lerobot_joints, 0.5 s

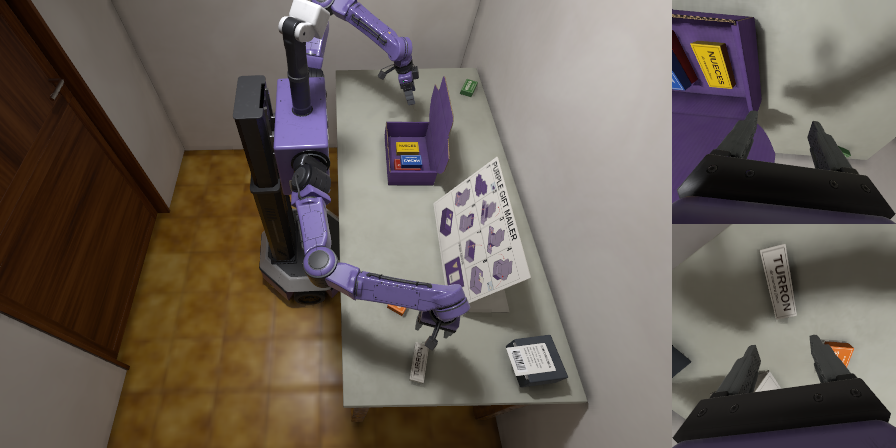R joints 134 91 57 72 -50 -124 -46, 400 -671 104, 0 0 -100, -95 33 0, 70. L joints 167 51 22 124 -49 -66 54, 472 255 159, 34 -6 -94, 17 99 0, 71. Torso joints 618. Base. Camera 122 -993 1193, 2 53 -85, 100 -5 -1
{"right_j1.pos": 134.0, "right_j2.pos": 90.5, "right_j3.pos": 56.5, "right_j4.pos": 71.9, "right_j5.pos": -50.3, "right_j6.pos": -124.2, "right_j7.pos": -46.3, "right_grip.pos": 74, "left_j1.pos": 166.8, "left_j2.pos": 50.5, "left_j3.pos": 21.9, "left_j4.pos": 123.9, "left_j5.pos": -48.8, "left_j6.pos": -66.3, "left_j7.pos": 54.5, "left_grip.pos": 76, "t1.pos": 618.1, "forward.pos": 0.0, "left.pos": 0.0, "turn_left.pos": 0.0}

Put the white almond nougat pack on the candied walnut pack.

{"right_j1.pos": 134.2, "right_j2.pos": 89.9, "right_j3.pos": 56.4, "right_j4.pos": 63.1, "right_j5.pos": -51.8, "right_j6.pos": -123.7, "right_j7.pos": -56.3, "right_grip.pos": 74, "left_j1.pos": 166.8, "left_j2.pos": 50.5, "left_j3.pos": 22.0, "left_j4.pos": 123.9, "left_j5.pos": -48.8, "left_j6.pos": -66.3, "left_j7.pos": 54.5, "left_grip.pos": 76, "t1.pos": 618.1, "forward.pos": 0.0, "left.pos": 0.0, "turn_left.pos": 0.0}
